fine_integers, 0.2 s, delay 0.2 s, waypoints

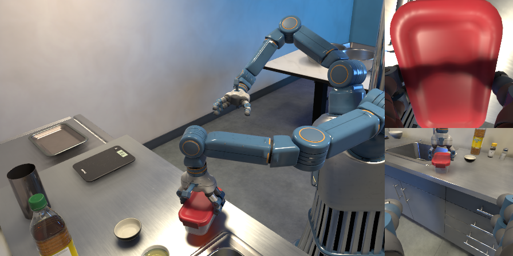R 498 -65 163, 29 92 -26, 95 -31 0, 110, tips 0 -67 116, 15 66 117, -15 66 117. L 598 382 69, 0 0 -100, 95 -30 0, 92, tips 0 58 116, 16 -56 117, -15 -57 117. Camera 477 1164 751, 14 -87 -47, -99 -10 -10
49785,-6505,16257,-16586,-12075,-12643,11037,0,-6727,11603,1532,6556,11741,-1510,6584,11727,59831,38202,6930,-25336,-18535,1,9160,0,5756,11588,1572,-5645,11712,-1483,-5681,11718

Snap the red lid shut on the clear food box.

49808,-6437,16236,-16621,-12055,-12689,11005,0,-6721,11608,1532,6547,11749,-1511,6475,11755,59755,38326,5587,-25358,-18558,34,7715,0,3880,11636,1525,-3981,11759,-1528,-4162,11784
